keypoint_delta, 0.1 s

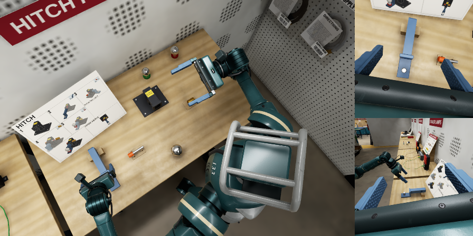R 27 673 330, -88 7 -47, -47 -21 86, 110. L -314 960 72, -31 80 51, 85 -1 53, 110. Base. Camera 1179, 1 95 31, 100 -1 0

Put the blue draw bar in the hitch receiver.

R500500500 L497502499496504498500501492 B500500500
